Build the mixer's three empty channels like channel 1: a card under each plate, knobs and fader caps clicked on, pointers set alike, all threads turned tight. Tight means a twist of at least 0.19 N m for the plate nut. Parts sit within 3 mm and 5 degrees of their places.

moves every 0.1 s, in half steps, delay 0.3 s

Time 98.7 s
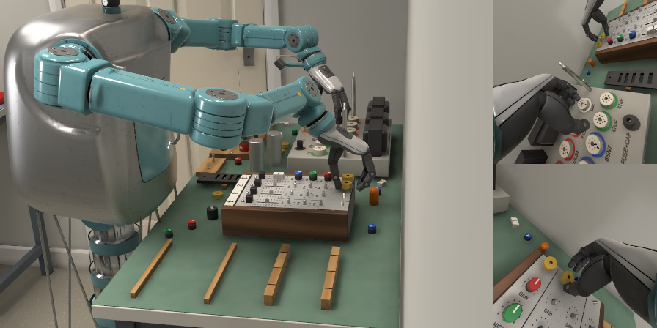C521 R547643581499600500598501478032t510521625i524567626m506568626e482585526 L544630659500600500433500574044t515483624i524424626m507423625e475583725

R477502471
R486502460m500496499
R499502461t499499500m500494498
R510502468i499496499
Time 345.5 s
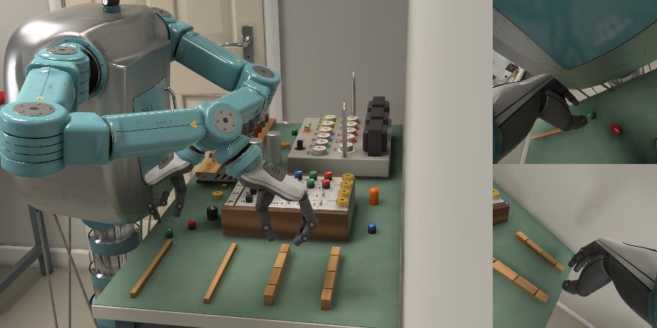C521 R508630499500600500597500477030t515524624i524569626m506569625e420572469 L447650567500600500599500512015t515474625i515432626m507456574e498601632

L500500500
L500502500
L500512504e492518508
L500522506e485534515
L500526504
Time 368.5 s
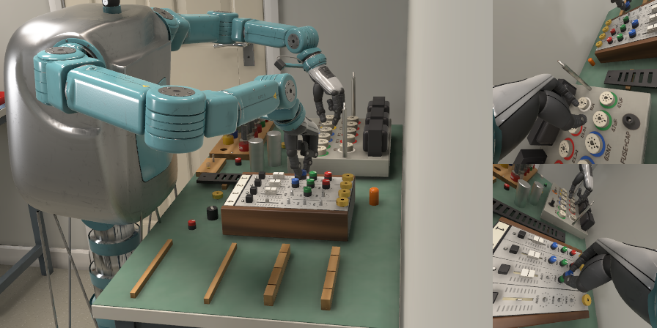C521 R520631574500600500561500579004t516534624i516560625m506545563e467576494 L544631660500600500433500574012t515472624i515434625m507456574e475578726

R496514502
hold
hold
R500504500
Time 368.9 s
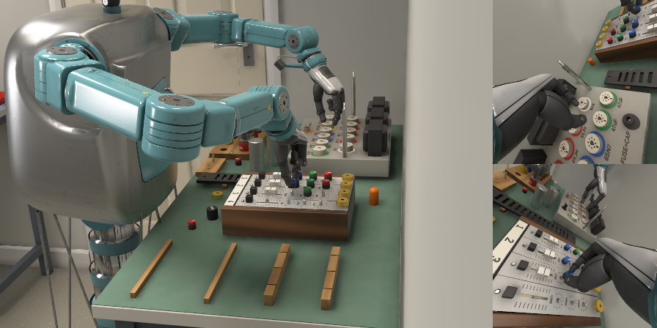C521 R515636576500600500556500583004t516534624i516560625m506545563e466579494 L544631660500600500433500574012t515472624i515434625m507456574e475578726

R500508500500502500500
R500508500
R500508500
R502508499
R500510500
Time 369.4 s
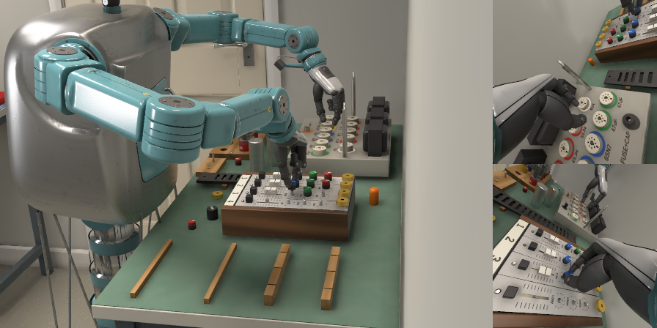C521 R515637576500600500556500583004t516534624i516560625m506545563e466580494 L544631660500600500433500574012t515472624i515434625m507456574e475578726

R500512500e501498502
R500512500
R500506500
hold
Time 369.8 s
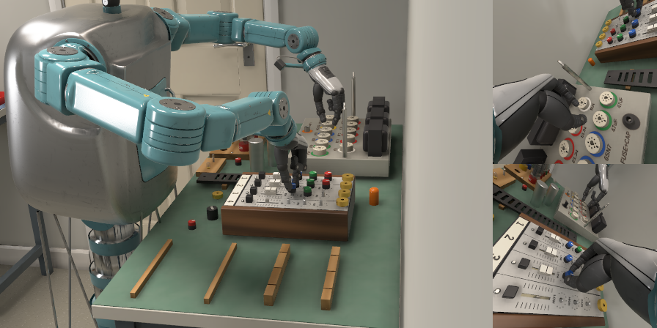C521 R515639576500600500557500582004t516534624i516560625m506545563e466581494 L544631660500600500433500574012t515472624i515434625m507456574e475578726

hold
Rt501505499i501494498
Rt499500500i500499500
Rt500499500i500501500
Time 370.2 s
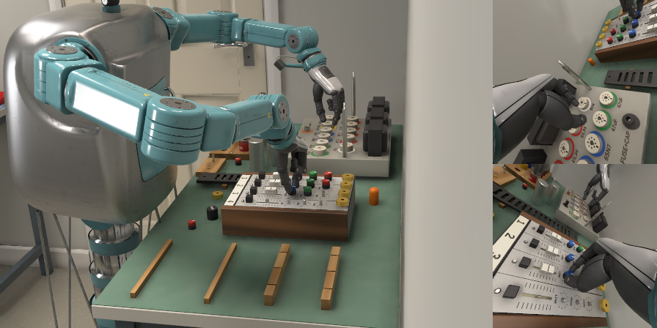C521 R515640576500600501557499582003t516534624i516560625m506545563e466580494 L544631660500600500433500574012t515472624i515434625m507456574e475578726

Rt500499500i500502500
Rt500498500i500502500
Rt500498500i500503500
Rt500497500
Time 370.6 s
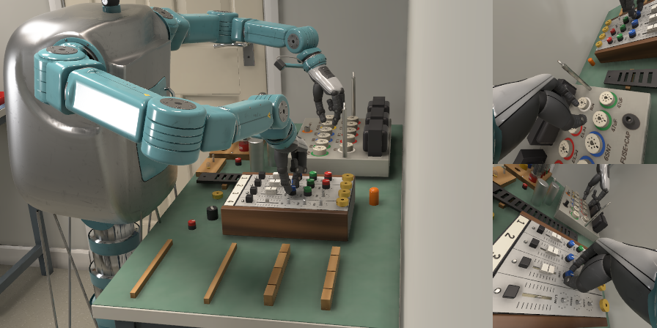C521 R515640576500600501557499582006t516533624i516561626m506545563e466580494 L544631660500600500433500574012t515472624i515434625m507456574e475578726

Rm500500502
Rt500498500m500499506
Ri499501500
hold
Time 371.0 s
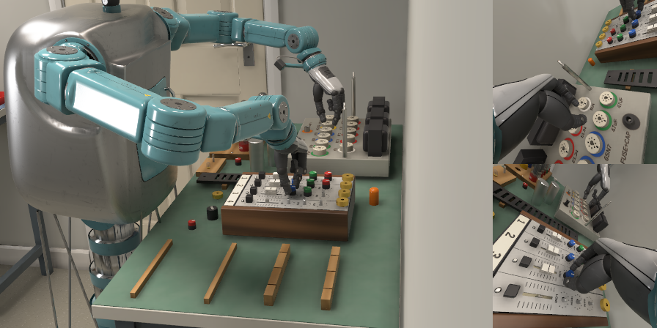C521 R515641576500600500557500582009t516530624i516564626m506545563e466580494 L544631660500600500433500574012t515472624i515434625m507456574e475578726

Rm500498504
Rm500499504
Rm500499504
hold
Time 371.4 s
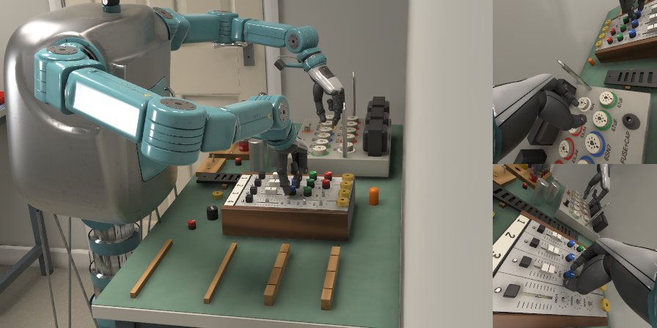C521 R515641576500600500557500582011t516529624i515566626m506544568e466580494 L544631660500600500433500574012t515472624i515434625m507456574e475578726

R500490500m500500502
R500474500m500501502
R498468496495500504500
R496476491489500509500
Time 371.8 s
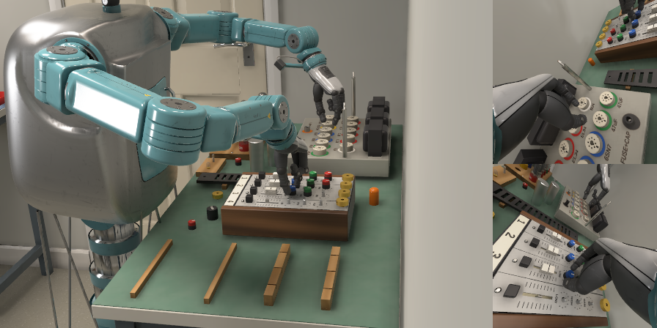C521 R515641576500600500557500582011t516529624i515566626m506542572e466580494 L544631660500600500433500574012t515472624i515434625m507456574e475578726

R495488487483500511500
R493496483479500513500
R493502488483500511500
R496506495
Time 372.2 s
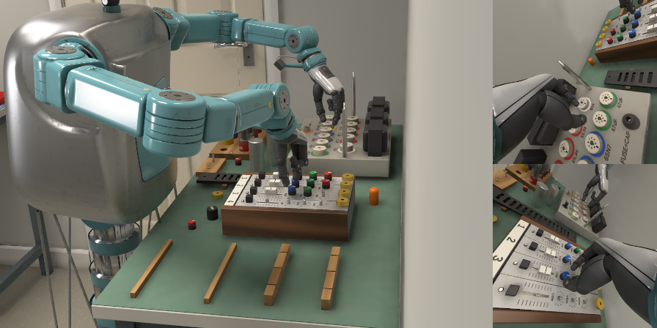C521 R514635575497600497557505582011t516529624i515566626m507543574e467577495 L544631660500600500433500574012t515472624i515434625m507456574e475578726

R499508498
R500508500
R500510500
R500512500
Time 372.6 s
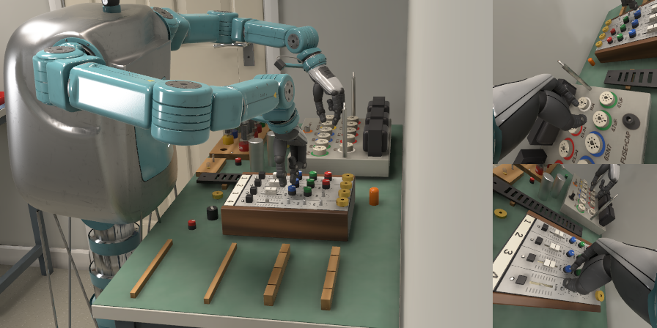C521 R513635572490598486556517581011t516529624i515566626m507543574e469574497 L544631660500600500433500574012t515472624i515434625m507456574e475578726

R500512500
R499516498
R499520498
R498524496t499499500i499504501
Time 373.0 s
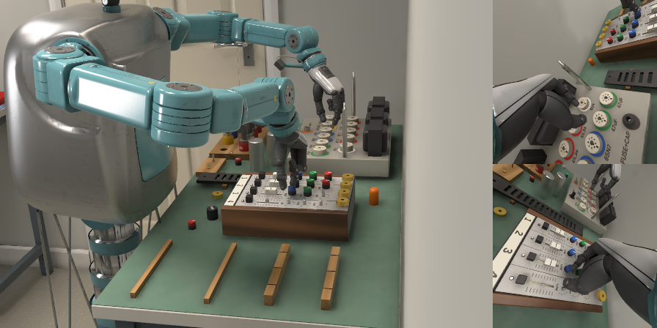C521 R513637572490599486556517581010t516529624i515565625m507543574e469575497 L544631660500600500433500574012t515472624i515434625m507456574e475578726

R496528495i499506501
R495532493i499508502
R495534493i499510503
Ri498512503
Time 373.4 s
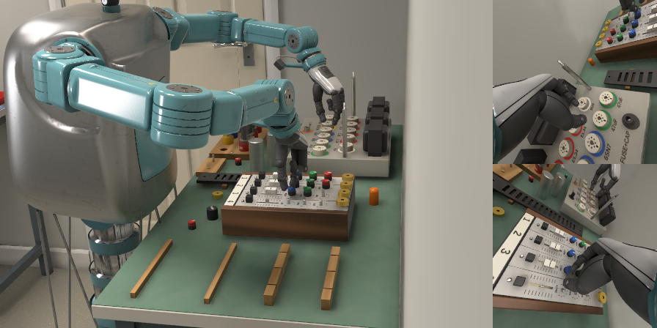C521 R513638573491599487556516581008t516528624i516560624m507543574e469576497 L544631660500600500433500574012t515472624i515434625m507456574e475578726

R492522492i498514504
R492508490i498516504
R494494492i498517504
R498484494i498515503
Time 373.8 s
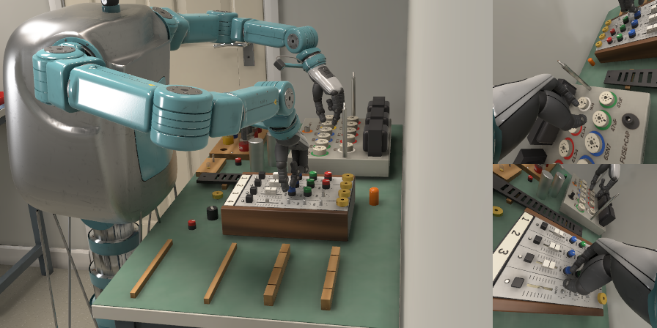C521 R514638573492599488556515581008t515528624i516558623m507543574e469576497 L544631660500600500433500574012t515472624i515434625m507456574e475578726

R501478497
R500476500i500498500e503480501
R498484501i501492499
Ri501491498
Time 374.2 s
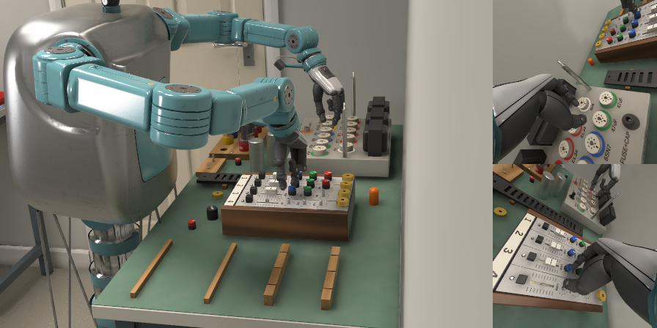C521 R513636572490599486556517581016t515528624i514573627m507543574e469575497 L544631660500600500433500574012t515472624i515434625m507456574e475578726

R500500500
Ri500497499
hold
R500500500 B498503500
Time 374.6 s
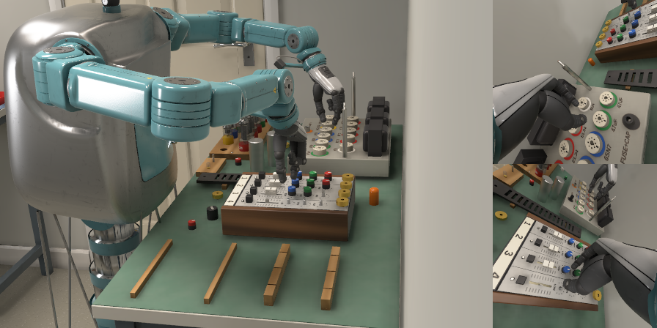C521 R513633572490598486556517581014t515527624i515569626m507543574e469572497 L544631660500600500433500574012t515472624i515434625m507456574e475578726

B491510500
B482521500
B474531500
R498498505 B467539501
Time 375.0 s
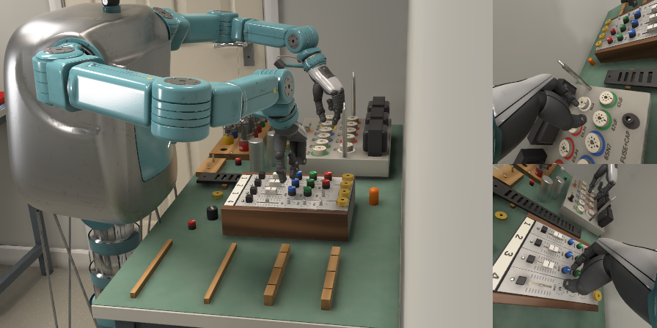C521 R513633573490599486556517581012t515527624i515566625m507543574e469572497 L544631661500600500433500574012t515472624i515434625m507456574e475578726

B463544501
B463545500
B465543500
B468538501
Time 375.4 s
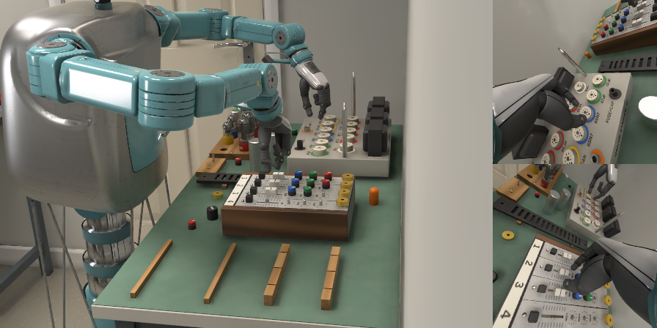C521 R504633590490598486556517581012t515527624i515566625m507543574e462572512 L535631678500600500433500574012t515472624i515434625m507456574e468578741

B474530501
B483521500
B492510500
hold
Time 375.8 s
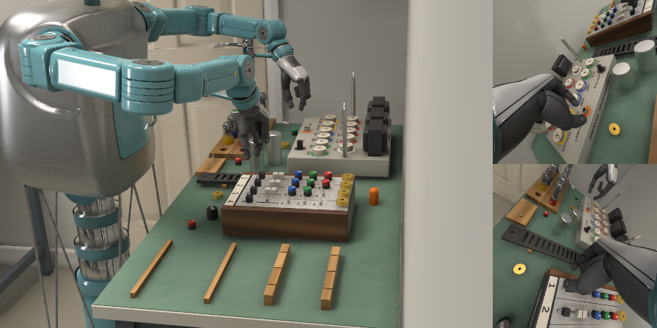C521 R493633612490598486556517581012t515527624i515566625m507543574e451572534 L524631700500600500433500574012t515472624i515434625m507456574e456578763

hold
hold
hold
hold
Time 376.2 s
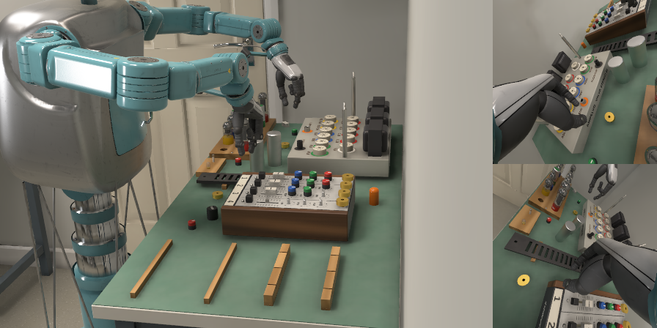C521 R491633616490598486556517581012t515527624i515566625m507543574e447572541 L522631704500600500433500574012t515472624i515434625m507456574e452578770

hold
R489504485502498499500t500498500i500502500
R476510469504498498500
R461516449505496496500i500501500
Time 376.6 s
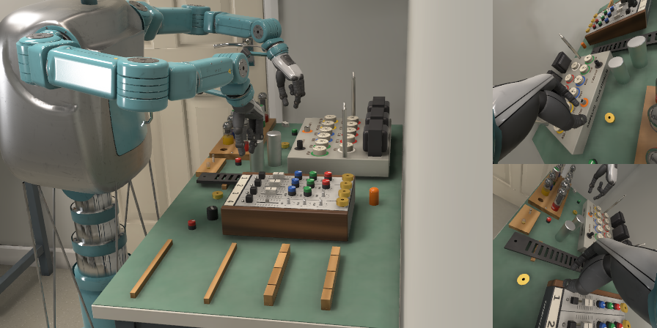C521 R491633616490598486556517581012t515527624i515566625m507543574e447572540 L522631704500600500433500574012t515472624i515434625m507456574e453578769

R451520436507494495500
R445522425507494495500
R441524421507494497500
R438526420507494497500
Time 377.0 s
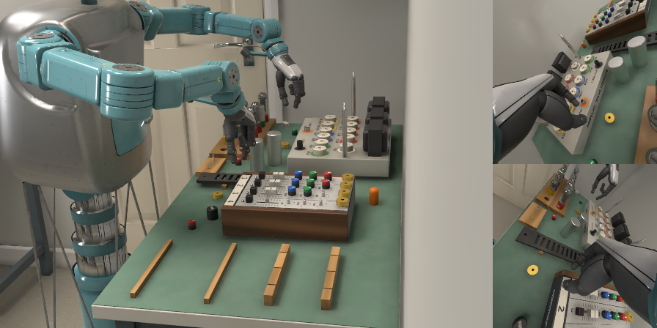C521 R485635608492599488554514583015t515526624i515568625m507543574e441574534 L522631704500600500433500574012t515472624i515434625m507456574e453578770

R441528421507494497500e399498449
R444530424507494497500
R447532431507494497500
R456536442506494498500
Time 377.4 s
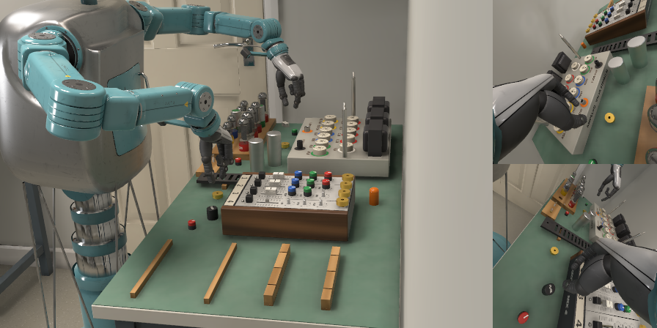C521 R472641592496600494551507586015t515526624i515568625m507543574e421577520 L522631704500600500433500574012t515472624i515434625m507456574e453578770

R468538455506496498500
R482538473504498498500
R491532489
R497518499
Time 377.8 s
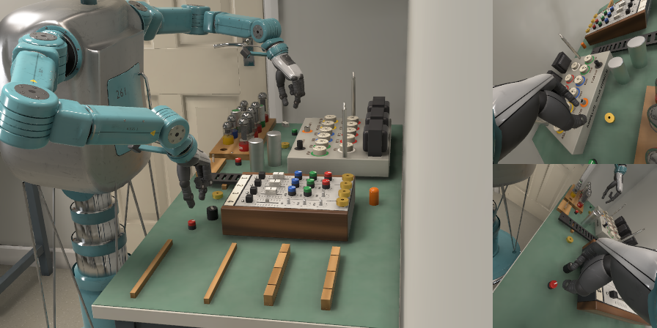C521 R462648578499600499547501588015t515526624i515568625m507543574e402576514 L522631704500600500433500574012t515472624i515434625m507456574e453578770

R500506500
hold
hold
R497510503499498498500
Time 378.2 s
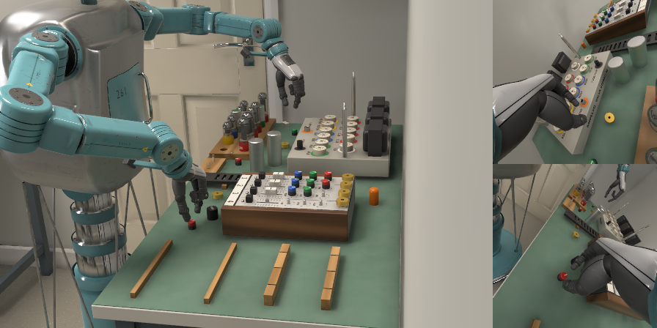C521 R460653576500600500547500588015t515526624i515568625m507543574e399578513 L522631704500600500433500574012t515472624i515434625m507456574e453578770

R495522504
R495524504
R498520501
R500512500
hold
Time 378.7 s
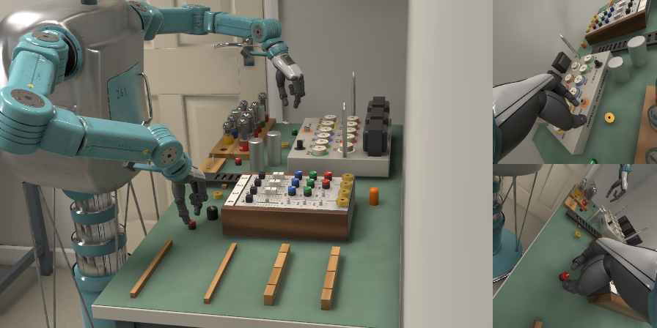C521 R459655576500600500546500589015t515526624i515568625m507543574e399579514 L522631704500600500433500574012t515472624i515434625m507456574e453578770

hold
hold
Rt501505500i500496500
hold
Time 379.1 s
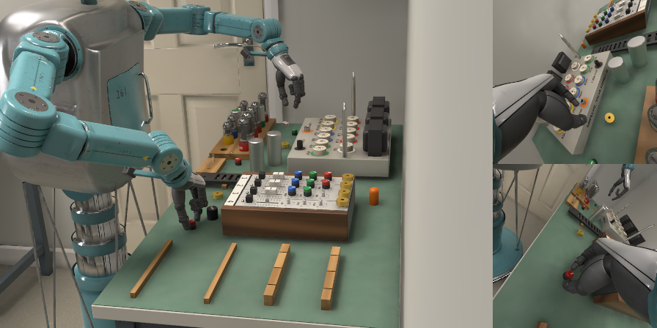C521 R459658576500600500546500589015t515526624i515568625m507543574e400580514 L522631704500600500433500574012t515472624i515434625m507456574e453578770

Ri500496500
Rt500504500i500496500
Ri500496500
Rt500503500i501496500
Ri500497500
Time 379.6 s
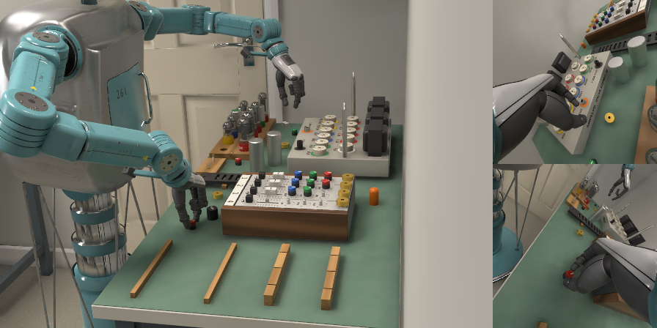C521 R459658576500600500546500589008t515530624i515564625m507543574e400580514 L522631704500600500433500574012t515472624i515434625m507456574e453578770

Rt500503499i500496499m500500499
Rt501508497i501492497m500500497
Rt501511496i502489496
Rm500500497
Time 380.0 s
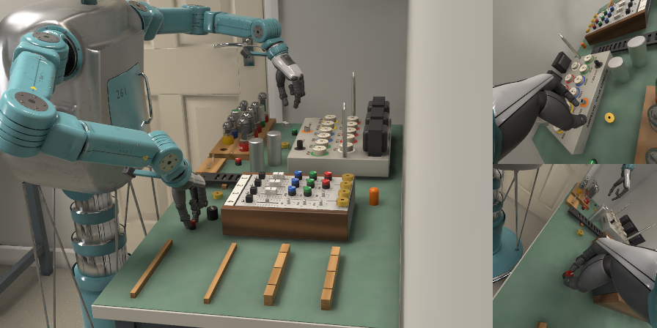C521 R459658576500600500546500589005t515532624i515561626m507543574e400580514 L522631704500600500433500574012t515472624i515434625m507456574e453578770

Rt501511497m500500497
Rm500500497
Rm500500497
hold
